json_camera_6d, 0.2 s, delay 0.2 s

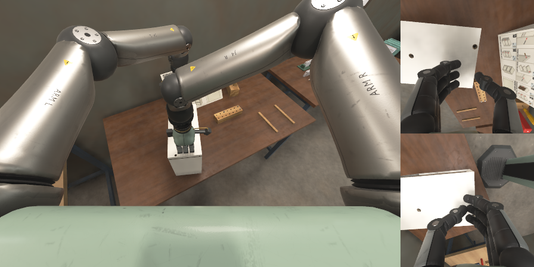R -58 56 606, 0 54 84, 10 84 -53, 0, tips 0 -8 144, 23 2 146, 0 6 147, -23 2 146. L -85 -162 746, -1 54 84, -11 -84 54, 28, tips 0 23 145, 23 -21 146, 0 -23 146, -23 -22 146. Base. Head 0 57. Camera 855, 0 -54 -84
{"right": {"position": [-0.058, 0.056, 0.606], "rotation": [0.995, -0.083, 0.058, 0.101, 0.840, -0.534], "gripper": 0.000, "thumb": [0.000, -0.008, 0.144], "index": [0.023, 0.002, 0.146], "middle": [0.000, 0.006, 0.147], "ring": [-0.023, 0.002, 0.146]}, "left": {"position": [-0.085, -0.162, 0.746], "rotation": [-0.994, 0.087, -0.069, -0.110, -0.837, 0.536], "gripper": 0.028, "thumb": [0.000, 0.023, 0.145], "index": [0.023, -0.021, 0.146], "middle": [0.000, -0.023, 0.146], "ring": [-0.023, -0.022, 0.146]}, "base": [0.000, 0.000, 0.000], "head": [0.001, 1.000]}

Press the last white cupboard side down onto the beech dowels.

{"right": {"position": [-0.059, 0.065, 0.619], "rotation": [0.995, -0.082, 0.058, 0.100, 0.840, -0.533], "gripper": 0.000, "thumb": [0.000, -0.005, 0.143], "index": [0.023, 0.002, 0.145], "middle": [0.000, 0.003, 0.146], "ring": [-0.023, 0.001, 0.146]}, "left": {"position": [-0.086, -0.153, 0.759], "rotation": [-0.994, 0.087, -0.068, -0.110, -0.837, 0.536], "gripper": 0.017, "thumb": [0.000, 0.017, 0.145], "index": [0.023, -0.014, 0.146], "middle": [0.000, -0.017, 0.146], "ring": [-0.023, -0.016, 0.146]}, "base": [0.000, 0.000, 0.000], "head": [0.001, 1.001]}
